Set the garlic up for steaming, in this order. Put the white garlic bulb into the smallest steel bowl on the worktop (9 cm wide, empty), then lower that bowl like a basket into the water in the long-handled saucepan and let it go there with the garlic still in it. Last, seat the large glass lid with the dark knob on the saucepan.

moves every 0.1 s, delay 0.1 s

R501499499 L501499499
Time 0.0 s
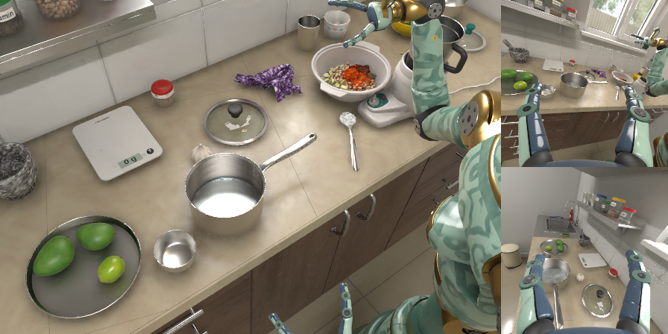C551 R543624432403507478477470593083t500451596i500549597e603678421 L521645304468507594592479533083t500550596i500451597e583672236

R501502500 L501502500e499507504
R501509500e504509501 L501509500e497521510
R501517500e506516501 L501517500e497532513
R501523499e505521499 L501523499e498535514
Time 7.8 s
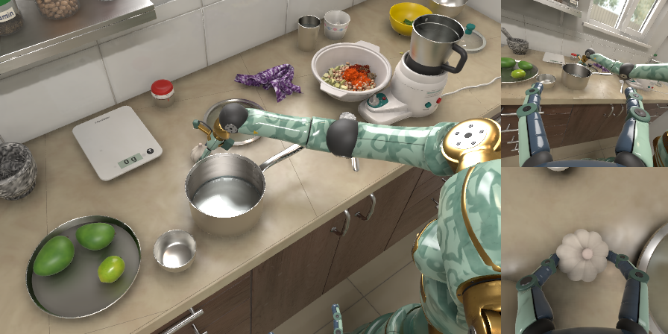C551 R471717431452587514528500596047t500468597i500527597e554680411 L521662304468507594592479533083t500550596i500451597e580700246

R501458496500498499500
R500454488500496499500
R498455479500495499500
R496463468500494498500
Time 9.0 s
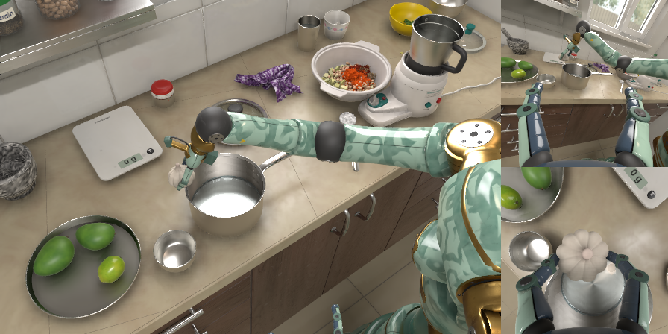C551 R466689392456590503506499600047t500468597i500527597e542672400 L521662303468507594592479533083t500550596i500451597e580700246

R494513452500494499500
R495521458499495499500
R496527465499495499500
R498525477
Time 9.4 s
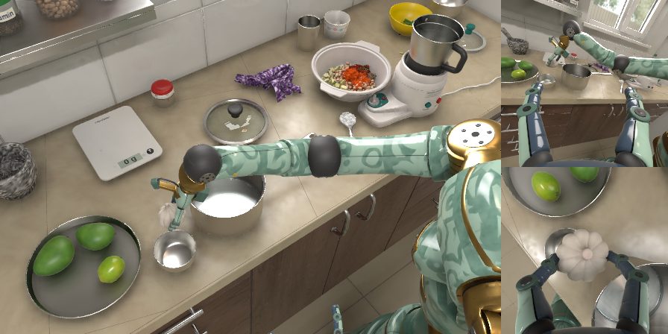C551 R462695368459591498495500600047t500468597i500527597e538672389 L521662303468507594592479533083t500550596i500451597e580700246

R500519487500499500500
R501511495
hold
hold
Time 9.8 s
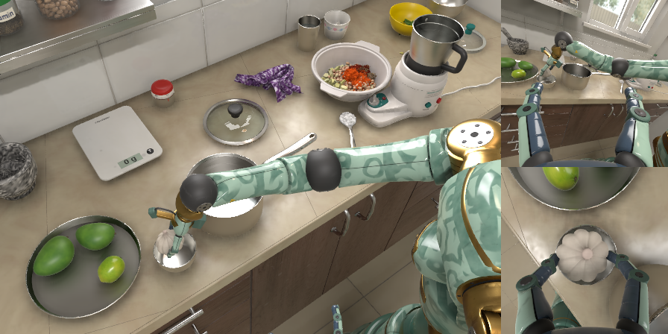C551 R461704361460591497492500600047t500468597i500527597e538674384 L521662303468507594592479533083t500550596i500451597e580700246

R502499501
hold
hold
hold
R502499502
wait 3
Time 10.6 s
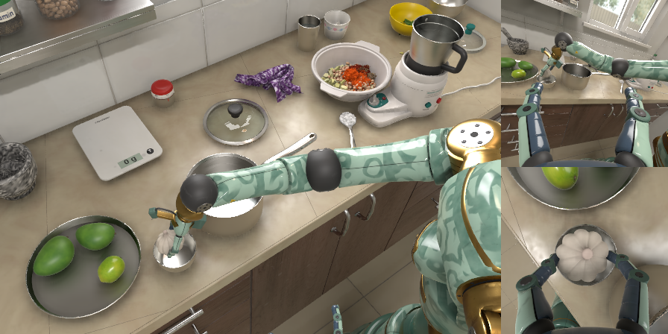C551 R461704361460591497492500600047t500468597i500527597e538674384 L521662303468507594592479533083t500550596i500451597e580700246

R502505501
R503513502
R503517502e502503502
R503518502500499500500
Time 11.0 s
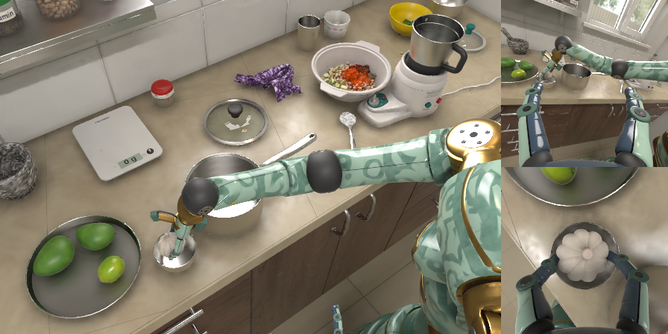C551 R462708361460591497492500600047t500468597i500527597e538675384 L521662303468507594592479533083t500550596i500451597e580700246

R503516501
R502512501
R502506501
hold
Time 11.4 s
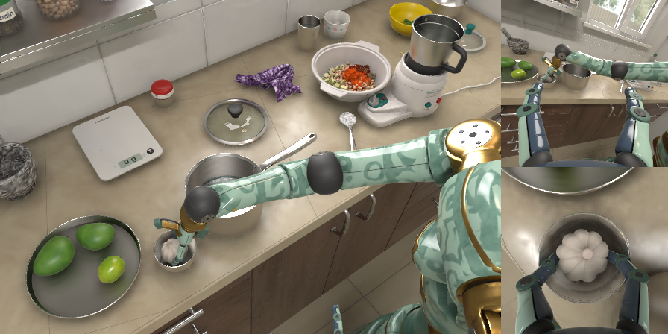C551 R462714361460591497492500600047t500468597i500527597e539677384 L521662303468507594592479533083t500550596i500451597e580700246

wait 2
Rt500508499i500488498
Rt500500499i500499500
Rt500498500i500502500
Rt500498500i500502500
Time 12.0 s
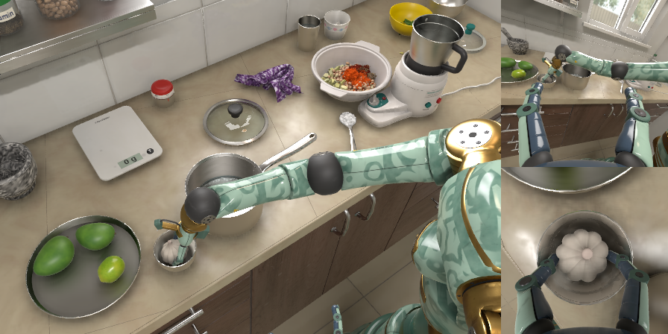C551 R462715361460591497492500600048t500468596i500527597e539677384 L521662303468507594592479533083t500550596i500451597e580700246

hold
hold
Rt500499500i500502500
hold
Ri500503500
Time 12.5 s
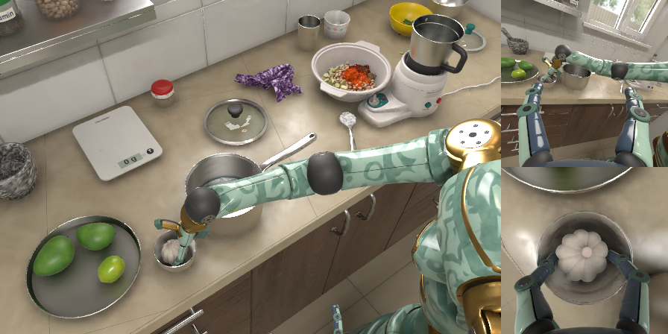C551 R462715361460591497492500600051t500466596i500528597e539677384 L521662303468507594592479533083t500550596i500451597e580700246

hold
R501496501
R502490501500501500500
R503486501t500498500i500503499
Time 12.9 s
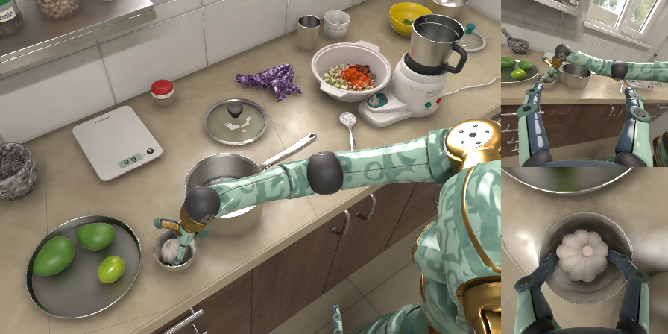C551 R462714361460591497492500600052t500466596i500529597e539677384 L521662303468507594592479533083t500550596i500451597e580700246

R503485501t500502500
R502489501i500501500
R502495501t500503500
hold
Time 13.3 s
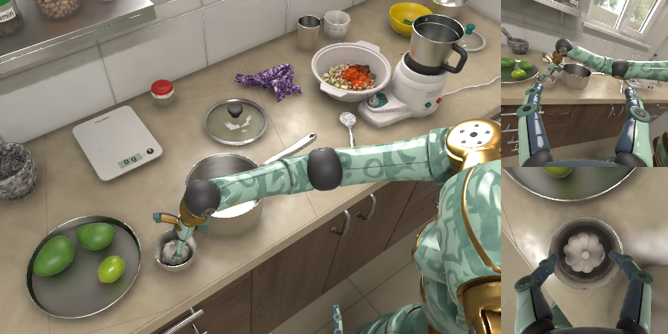C551 R462709362460591497492500600054t500467596i500531597e539676386 L521662303468507594592479533083t500550596i500451597e580700246

hold
Rt500494500i500507500
Rt500499501i500507501
Rt500496500i500511499
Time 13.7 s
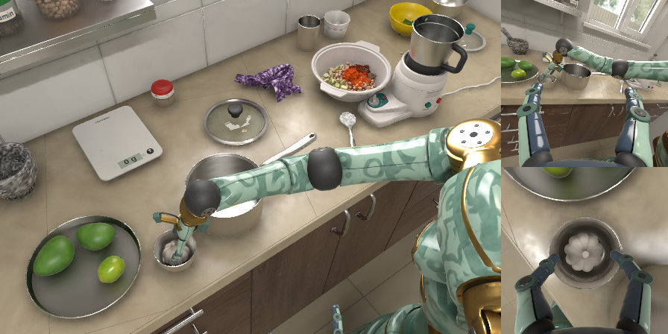C551 R462709362460591497492500600058t500465597i500534597e539676386 L521662303468507594592479533083t500550596i500451597e580700246

Rt500497500i500510499
Rt500496500i500510498
Rt500497500i500508499
Rt500497500i500507498
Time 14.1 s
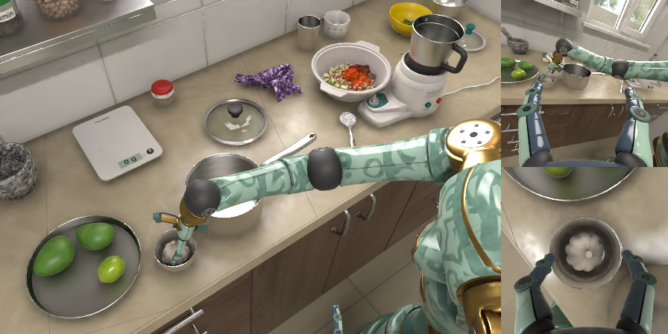C551 R462709362460592497492500600073t500462597i500546596e539676386 L521662303468507594592479533083t500550596i500451597e580700246

Rt500497500i500506498
Rt500497500i500506498
Rt500496500
Rt500496500i500504499
Rt500495499
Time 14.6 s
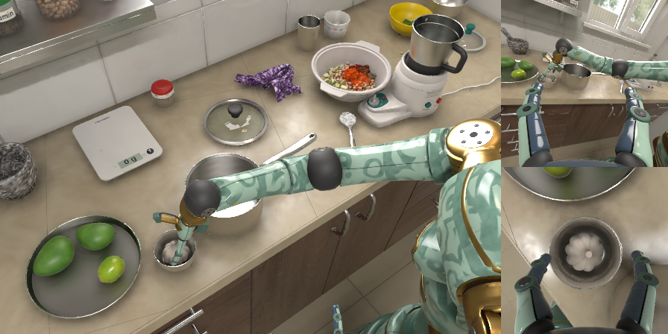C551 R462709362460591497492500600083t500457597i500555594e539676386 L521662303468507594592479533083t500550596i500451597e580700246

Rt500494499
Rt500494498
Rt500494498
Rt500494498
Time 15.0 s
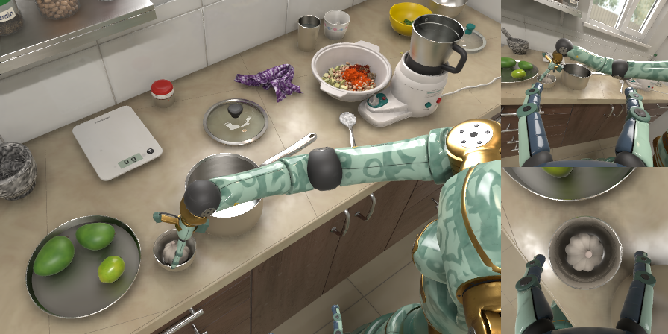C551 R462709362460591497492500600083t500451596i500557593e539676386 L521662303468507594592479533083t500550596i500451597e580700246

Rt500495498
R501504501500500501500t500496498
R501510501
R502513501
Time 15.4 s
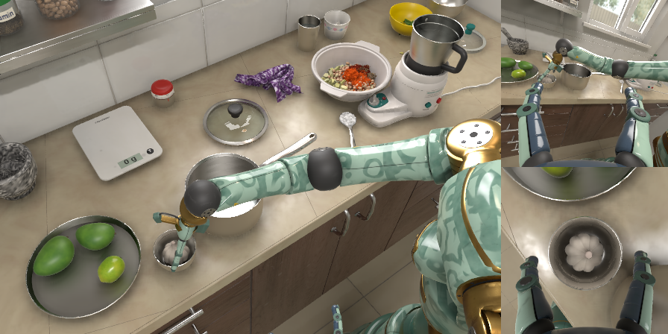C551 R462710362459591497492500600083t500444593i500557593e539676386 L521662303468507594592479533083t500550596i500451597e580700246

R502511502
R502506502
hold
hold
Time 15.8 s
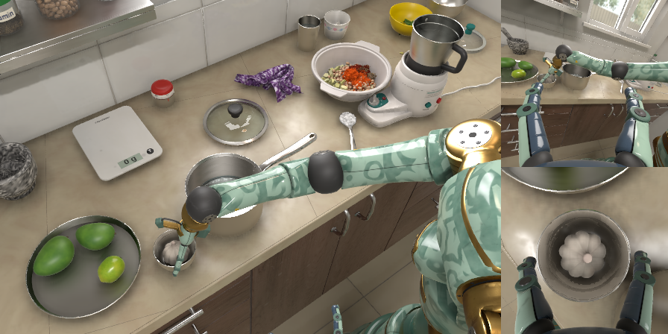C551 R462714362459591497492500600083t500443592i500557593e540678385 L521662303468507594592479533083t500550596i500451597e580700246

hold
Rt500513504i500487503
hold
Rt500510503
Rt500502502i500496502
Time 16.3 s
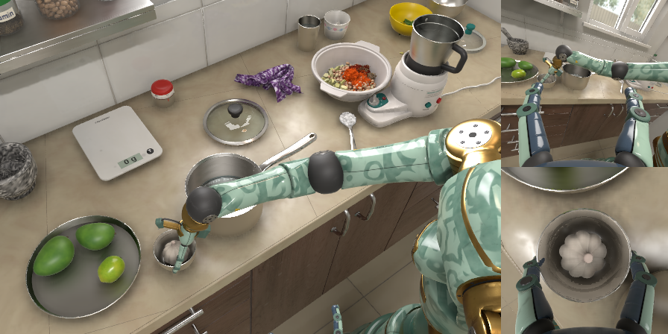C551 R462715362459591497492500600083t500451595i500548596e540678385 L521662303468507594592479533083t500550596i500451597e580700246

Rt500507503i500487504
Rt500514504i500478505
Rt500518504i500472504
hold
R501500501
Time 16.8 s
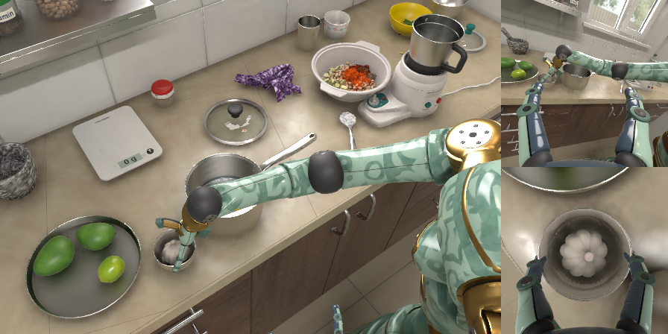C551 R462714362459591497492500600083t500453596i500547596e540678385 L521662303468507594592479533083t500550596i500451597e580700246

hold
R501495501
R501486501
R501472501
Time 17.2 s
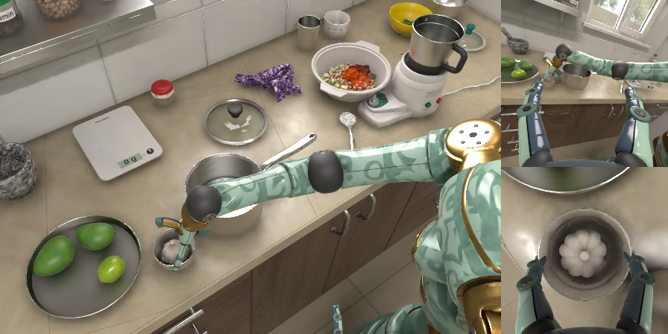C551 R462713362459591497492500600083t500453597i500547596e539677385 L521662303468507594592479533083t500550596i500451597e580700246

R503458501500501500500
R506451505500502500500
R510449511500503500500e497485511
R516455520500503500500
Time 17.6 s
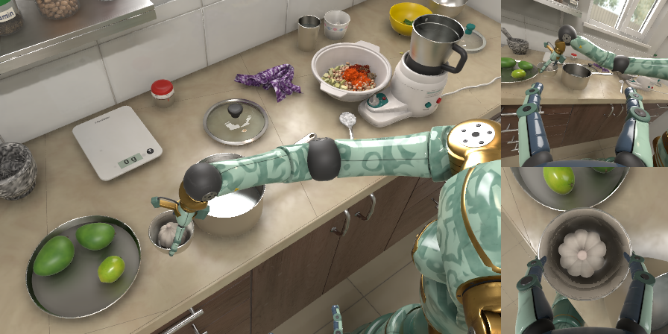C551 R463695363459591498494500600083t500453597i500547596e538672389 L521662303468507594592479533083t500550596i500451597e580700246

R524465530500504500500
R530478537500505500500
R533490541500505500500
R533498541500504500500e527506538
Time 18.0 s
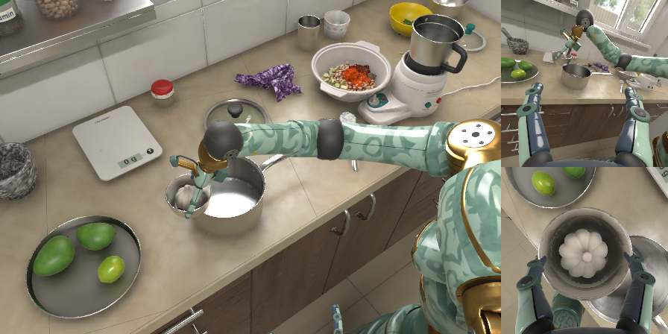C551 R474682377459591501501500600083t500453597i500547596e542670401 L521662303468507594592479533083t500550596i500451597e580700246

R532504540499503500500e528504536
R527507533499502500500
R519508522500501499500
R511506512
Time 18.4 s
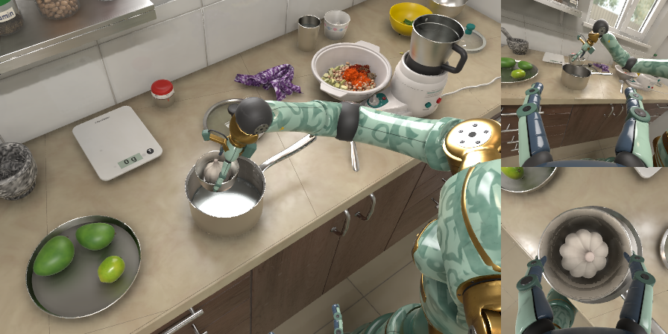C551 R486685393459591502505501600083t500453597i500547596e554673416 L521662304468507594592479533083t500550596i500451597e580700246

hold
hold
hold
R501499500
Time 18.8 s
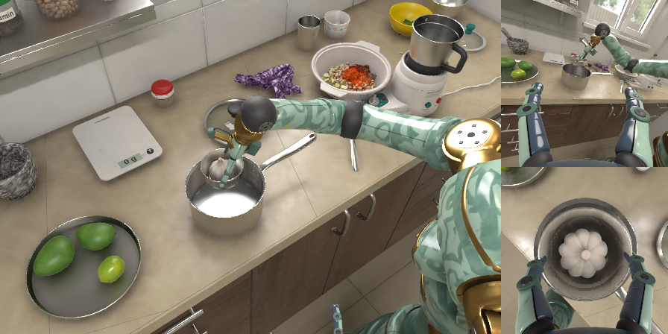C551 R487686395460592502505500600083t500453597i500547596e557674418 L521662303468507594592479533083t500550596i500451597e580700246

Rt500515503i500472503
R501499499
hold
hold
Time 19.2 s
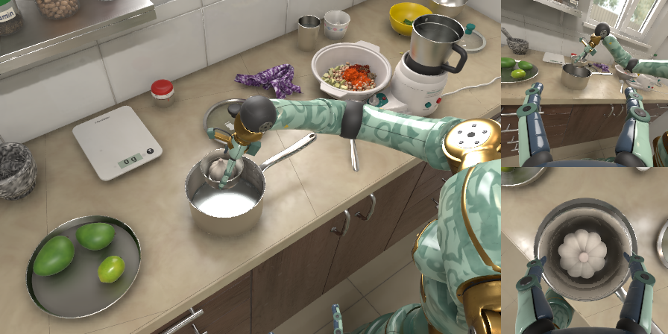C551 R487686394460592502505500600083t500453596i500547596e557674418 L521662303468507594592479533083t500550596i500451597e580700246

R501499500
hold
R501501500
R501507500
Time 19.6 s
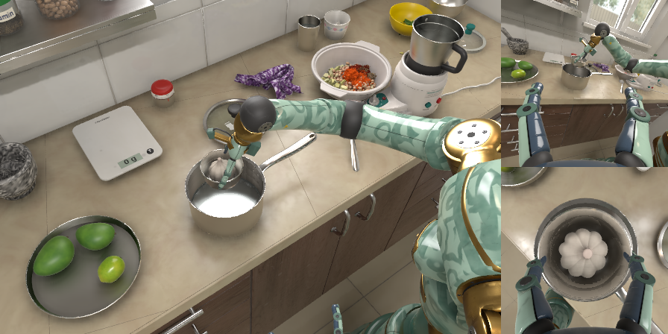C551 R487686394460592502505500600083t500453596i500547596e556674418 L521662303468507594592479533083t500550596i500451597e580700246

R501516500
R502528501
R502537501
R502537501
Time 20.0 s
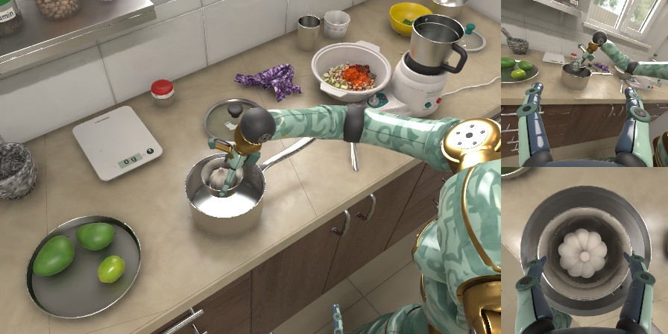C551 R487694395460592502505500600083t500453596i500547596e559677418 L521662303468507594592479533083t500550596i500451597e580700246

R502532501
R501524500
R501518500
R501514500
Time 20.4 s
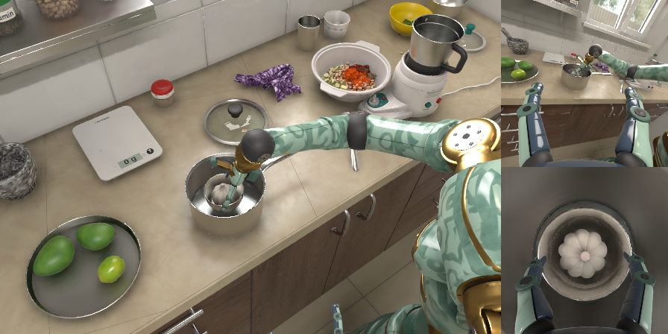C551 R487709395460592502505500600083t500453596i500547596e562682418 L521662303468507594592479533083t500550596i500451597e580700246

R502512500
R502507500
hold
hold
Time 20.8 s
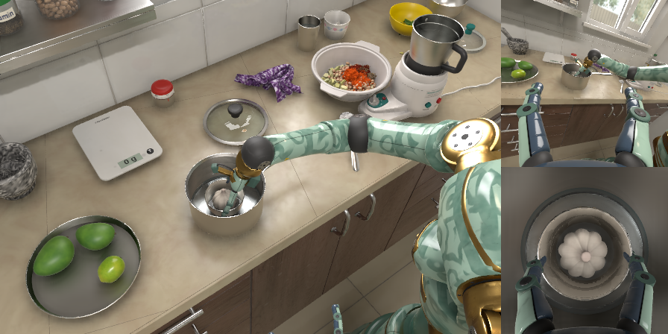C551 R488713395460591502505500600083t500453596i500547596e563684417 L521662303468507594592479533083t500550596i500451597e580700246

Rt500499501i500494503
Rt500496499i500507498
Rt500496499i500508498
Rt500497499i500510496
